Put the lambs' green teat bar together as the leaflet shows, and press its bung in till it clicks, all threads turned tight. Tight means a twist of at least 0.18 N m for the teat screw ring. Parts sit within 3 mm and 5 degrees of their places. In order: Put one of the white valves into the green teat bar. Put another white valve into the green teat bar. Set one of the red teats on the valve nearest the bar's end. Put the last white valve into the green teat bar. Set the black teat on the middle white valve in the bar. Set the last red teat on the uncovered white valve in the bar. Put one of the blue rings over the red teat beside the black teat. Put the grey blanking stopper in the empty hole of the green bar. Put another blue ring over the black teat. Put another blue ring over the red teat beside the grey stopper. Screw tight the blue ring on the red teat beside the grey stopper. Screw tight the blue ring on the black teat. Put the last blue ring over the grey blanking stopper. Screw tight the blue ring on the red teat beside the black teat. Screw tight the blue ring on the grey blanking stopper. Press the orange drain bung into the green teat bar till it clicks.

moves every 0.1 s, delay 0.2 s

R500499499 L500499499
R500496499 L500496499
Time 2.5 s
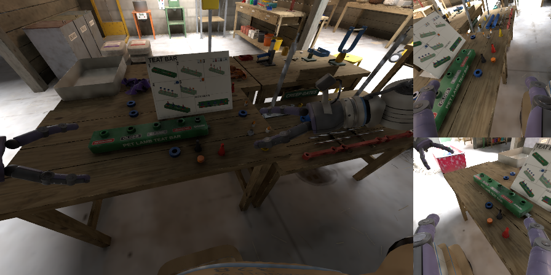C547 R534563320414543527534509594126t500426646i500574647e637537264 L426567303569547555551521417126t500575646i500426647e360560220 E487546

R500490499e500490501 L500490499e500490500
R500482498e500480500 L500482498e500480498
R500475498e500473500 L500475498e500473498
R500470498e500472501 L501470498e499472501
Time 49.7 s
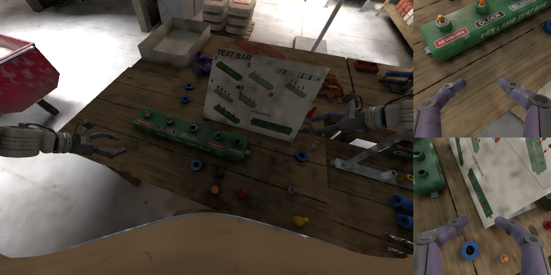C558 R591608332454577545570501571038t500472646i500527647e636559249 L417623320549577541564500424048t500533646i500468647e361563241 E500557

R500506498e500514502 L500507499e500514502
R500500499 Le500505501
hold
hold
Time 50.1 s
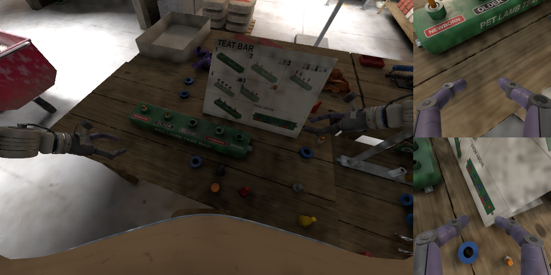C558 R591607331454577545570501571038t500472646i500527647e636559249 L417622319549577541565500424048t500533646i500468647e361563241 E500557

hold
R505500497500502500500 L513497498500503500500
R510501495501504501500 L528494498501506499500
R516502493501506501500 L542491498501509499500
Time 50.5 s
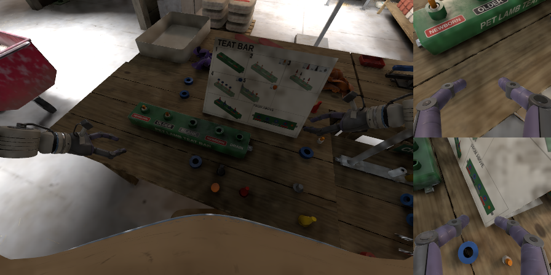C558 R591607332454577545570500571038t500472646i500527647e636559249 L417622319549577541565500424048t500533646i500468647e362563241 E500557

R520503492501507501500 L550490496501510499500
R524503492502508501500 L554490496501512498500
R526504491502509501500 L556490496501512498500
R526504490502510501500 L557490494501513498500
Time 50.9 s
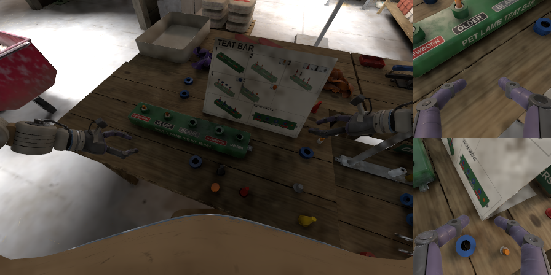C558 R597608330457576549576501566038t500472646i500527647e638556243 L433619319554576537556500417048t500533646i500468647e366570248 E500557

R525504490502510501500 L555490492501513498500e524510535
R523505491502510501500 L554491489501513498500e522502535
R521505492502510500500 L554491487501513498500e523500534
R517505495502508500500 L554493484500513497500e528504531
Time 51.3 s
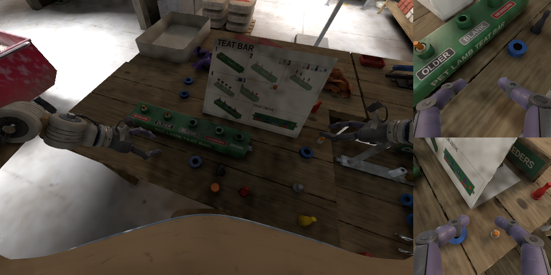C558 R608610327462574556583501555038t500472646i500527647e639555233 L456616316562574527540500409048t500533646i500468647e376577261 E500557

R514506497501506500500 L552494481500512497500e529503529
R509507500501504500500 L551495477500512498500e531504526
R504506502 L549495475501511498500e533507522
L548496471500512497500e536510517
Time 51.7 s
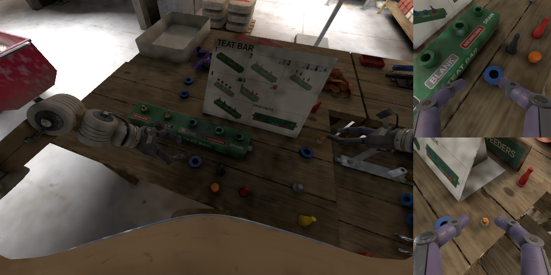C558 R616613325469572562589500545038t500472646i500527647e637560227 L478613310568572516523500403048t500533646i500468647e386578275 E500557

R499500500 L546498468500512497500
L545498466500512498500
L544499466500512498500
L544500466500512498500
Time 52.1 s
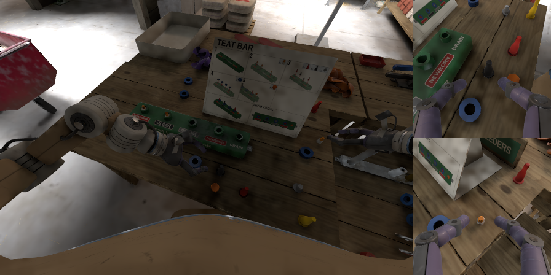C558 R617615326470572563590500544038t500472646i500527647e637561227 L498612299572570505507500400048t500533646i500468647e400581282 E500557

L542501467500512497500
L535505475500508498500
L527508482500505499500
L513506491
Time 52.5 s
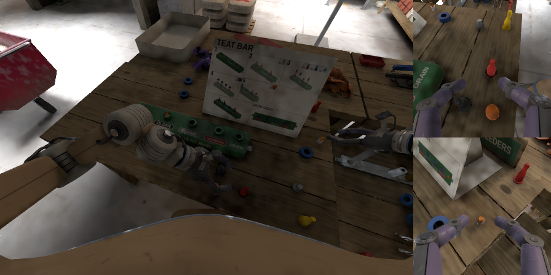C558 R617615326470572563590500544038t500472646i500527647e636561227 L516613285573568493490500400048t500533646i500468647e416585285 E500557

hold
L499499499
hold
hold
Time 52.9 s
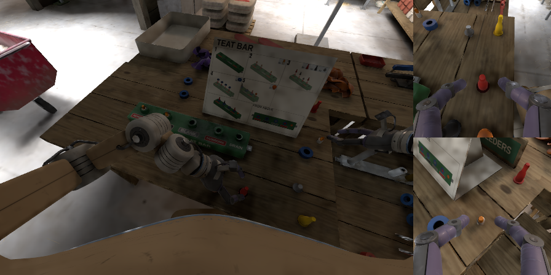C558 R616615326470572563590500544038t500472646i500527647e636561228 L524615281573567489486500401048t500533646i500468647e423587284 E500557

hold
R497507502t500505500i500494499 L502508499t500495500i500505500
R495515505 L506518498
R494521507t500505500i500494500 L508526498t500495500i500505500
R494522507t500505500i500495500 L508527498t500495500i500505500
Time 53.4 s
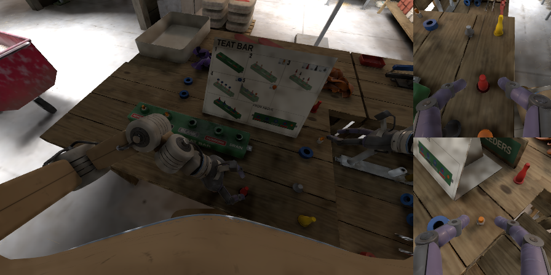C558 R616616326470572563590500544035t500473646i500526647e636562228 L524616281573567489486500401046t500532646i500469647e423587284 E500557

R496520505500500500500t500505500i500496500 L505524498t500495500i500505500
R497515502t500505500i500495500 L503517498t500495500i500505500
R498507500t500505500i500495500 L501509499t500495500i500505500
Rt500505500i500495500 Lt500495500i500505500
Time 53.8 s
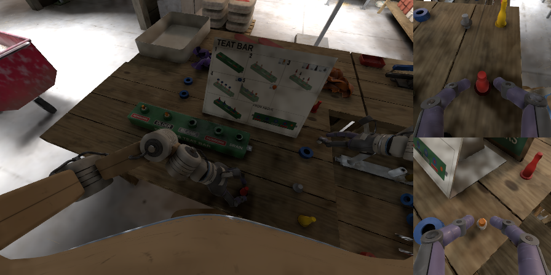C558 R614626329469572562590500544021t500481646i500519646e635566231 L528627280573567489486500401033t500525646i500475647e424592278 E500557

Rt500505500i500495500 Lt500495500i500505500
R499498499t500505500i500495500 Lt500495500i500505500
Rt500501500i500499500 L499499499t500497500i500505500
R499497499t500503498i500494497 L499497499500499500500t500497499i500505498
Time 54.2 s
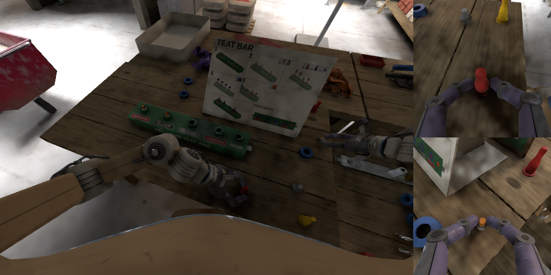C558 R614628330469572562590500544010t500487646i500514647e634567232 L528630280573567489486500401021t500519646i500481647e424593277 E500557

R497490499500498500500t500504498i500493497 L499485499500497500500t500496498i500507497
R493482499500495500500t500505498i500492497 L498471500500494500500
R483477499500492500500i500493498 L491459504500491500500t500494498i500508498
R472477499500490500500e505488510 L481455510500489500500
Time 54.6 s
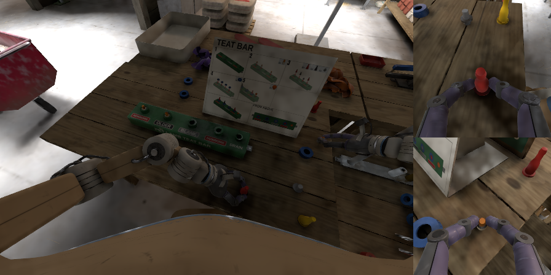C558 R614627330469572562589500545008t500487646i500512646e634566232 L528628280573567491488500401018t500517646i500483647e424593277 E500557

R462481500500488500500 L468462519500487500500
R459486500500488500500 L459476526500487500500e464478515
R457489500500489500500 L453486530500488500500e452477509
R457490499500489500500 L451492532500489500500e450482500
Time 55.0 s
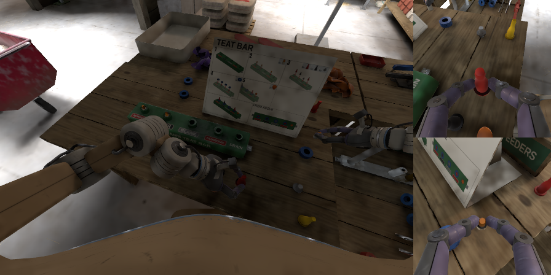C558 R604619330461572557583500556008t500488646i500512647e636562236 L521612285574567502502500400016t500516646i500483647e421588283 E500557

R458491499500490501500 L452496531500490500500e454488491
R457491499500490501500 L451497532500489500500
R457492499500489501500 L452496532500489500500
R457492500500489500500 L452496532500489500500
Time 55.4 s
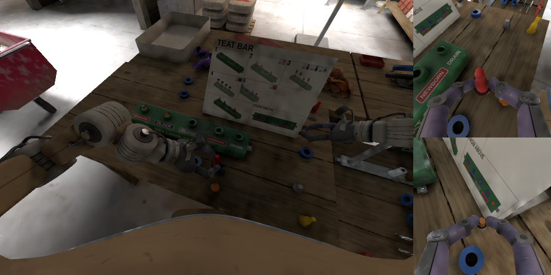C558 R587615330453572551574500568008t500488646i500512647e634565242 L503608298573567514519500402016t500516646i500483647e402580284 E500557

R456491500500489500500 L451497532500489500500e467492480
R457491500500490500500 L451497531500489500500
R457492499500490500500 L451497531501489500500
R457492500500490500500e483505530 L452496532501489500500
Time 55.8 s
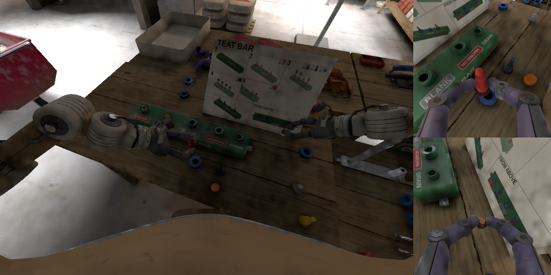C558 R570613330446572544563500578008t500488646i500512647e630570252 L483607311570567525534500406016t500516646i500483647e387576276 E500557

R457492500500490500500e484501530 L452497532500489500500
R458491500500490500500e484497531 L452496532500489500500
R458491500500490501500e482496531 L453496531500489500500
R457491500500489501500e481494531 L453496531501489500500
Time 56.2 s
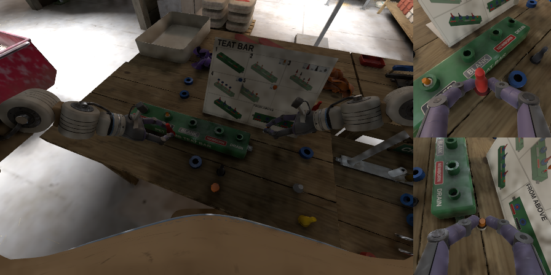C558 R552610330441572536551500586008t500488646i500512647e623572264 L464606325565567535547500412016t500516646i500483647e376571269 E500557

R458492499500490500500e479493530 L453497531501489500500
R459493500500490500500e475495529 L453497532500489500500
R463495500500491500500 L456497531500489501500
R466497501500491500500e476497522 L460498530500489501500
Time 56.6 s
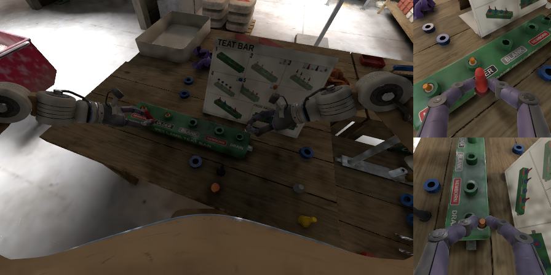C558 R535607330436572526538500592008t500488646i500512647e616570276 L444605338560567545560500420016t500516646i500483647e370566264 E500557

R474501501e484495516 L472502526501492501500
R481503501e488497511 L483505522501495500500
R490502500500500501500 L494503512
L499500504
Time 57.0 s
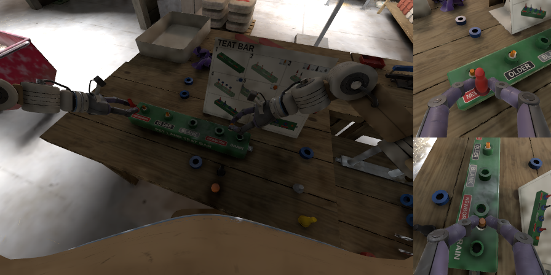C558 R521607331434572519528500596008t500488646i500512647e607569285 L428606351553567552570500429016t500516646i500483647e370564265 E500557

L501498499500499501500
hold
R501499499
L501499499
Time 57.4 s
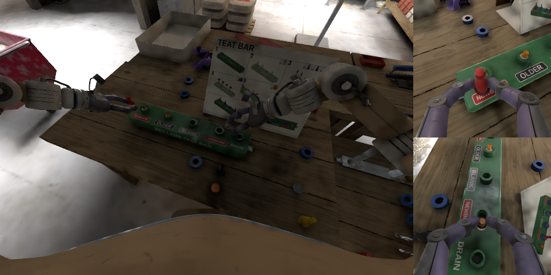C558 R518607331433572519527501596008t500488646i500512647e605569286 L426607355552567553572500431016t500516646i500483647e371564266 E500557

hold
R502499499 L502498499
L503498498
hold
hold
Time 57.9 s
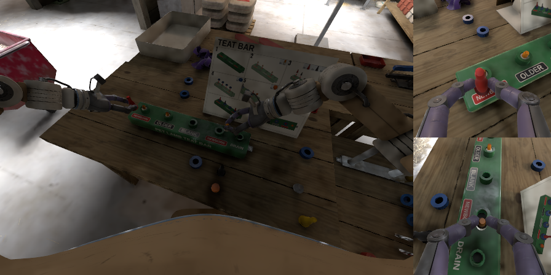C558 R518607331433572519528501596008t500488646i500512647e606569286 L426607355551567554572500431016t500516646i500483647e371564266 E500557

hold
R493500501
R486502503
R484503503
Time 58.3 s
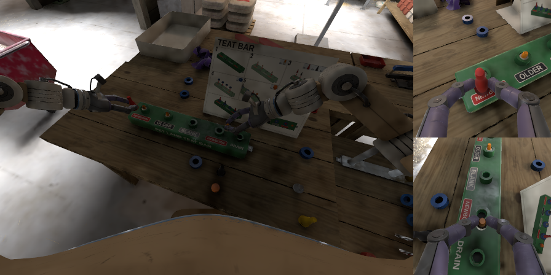C558 R518607331433572519528501596008t500488646i500512647e606569286 L426607355551567554572500431016t500516646i500483647e371564266 E500557

R487504502
R494504501 L501498499
R498505500
R500506499
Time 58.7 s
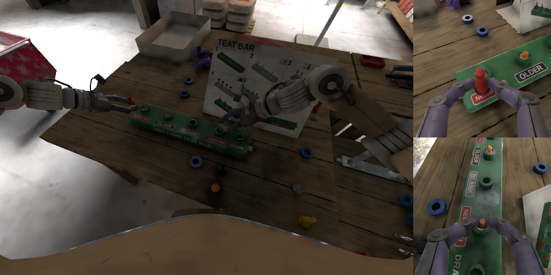C558 R512609333433572519527501596008t500488646i500512647e601570288 L427607354551567554572500431016t500516646i500483647e371564266 E500557

R501507499
R501507499
R501507499
R501506498
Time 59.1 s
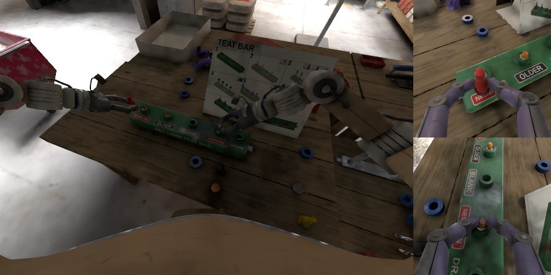C558 R512612333433572519527501596008t500488646i500512647e600571288 L427607355551567554572500431016t500516646i500483647e371564266 E500557

R501505498
R501502499
Lt500497499i500508497
hold
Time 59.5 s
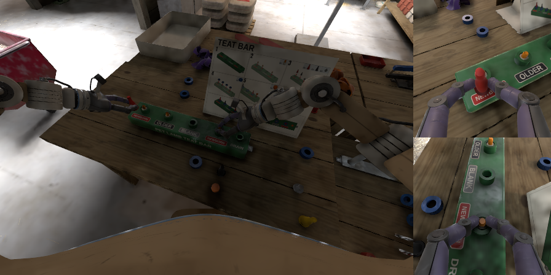C558 R512615333433572519528501596008t500488646i500512647e600573287 L427607355551567554572500431016t500516646i500483647e371564266 E500557

hold
R501499499500501500500t500502500i500496499 L508500506
R501499499500502500500t500501500i500500501 L515502512
Rt500498500i500502500 L517503514
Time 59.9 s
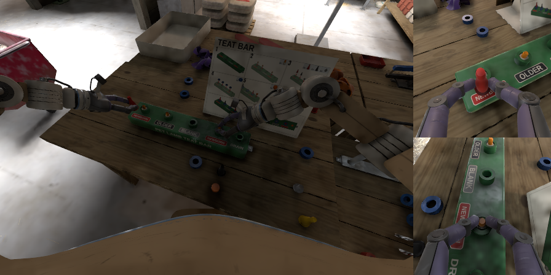C558 R512615333433572519528501596008t500488646i500512647e600573287 L427607355551567554572500431016t500516646i500484646e371564267 E500557

R502498498t500496500i500504500 L514504510
R507491496t500489499i500511499 L508505506
R513482495t500487499i500515499 L505506502
R516477495t500491500i500510500 L502505500
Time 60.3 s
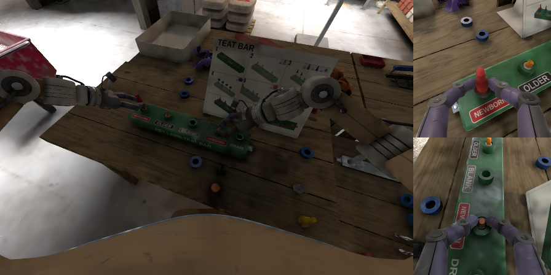C558 R512615333433572520529501596014t500484646i500515647e600573286 L433609360551567553572500431016t500516646i500484646e376566272 E500557

R515478495t500497500 L501505498
R509486496500500500500i500501500 L501506498
L501504499
L501501499
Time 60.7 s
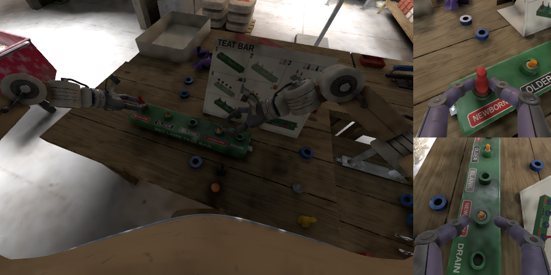C558 R518607331433572520529500596036t500473646i500526647e605570286 L433612361551567554572500431016t500517646i500484646e377568272 E500557

hold
hold
L501499499
R503498499t500493500i500506500 Lt500496499i500506498
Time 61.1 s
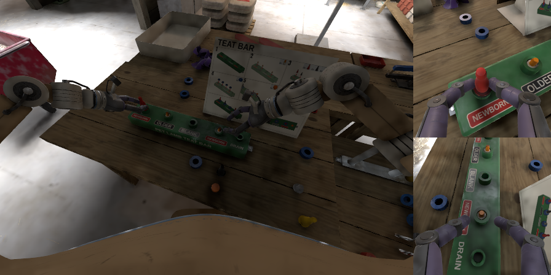C558 R518606331433572520529500596036t500474646i500526646e606569286 L433613361551567554572500431017t500517646i500483646e378568272 E500557

R515499497500503500500 L501499499500499500500t500499500i500502500
R529501495501506501500 L501499499500498500500t500501500i500499500
R544503493501508502500 Lt500503500i500497500
R552503492501510502500i500501500 L500497498t500505500i500495500
R557503491501511502500 L496487494500503500500t500515500i500485500
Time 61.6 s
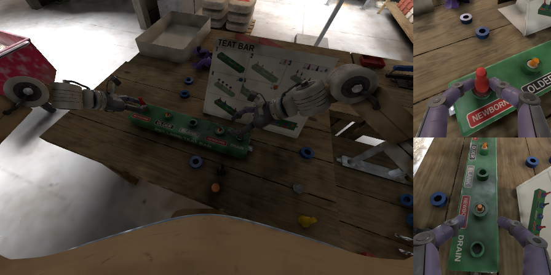C558 R524607330434572523533500594047t500467646i500531646e610569282 L433613361551567554573500432019t500518646i500482647e378568272 E500557

R557503491501511502500 L492476489500506500500i500487500
R556503491501511502500 L494467481500511501500
R556504491501511502500e532475454 L500465473499515501500t500502500
R557504491501511502500 L514474468499517501500i500499500
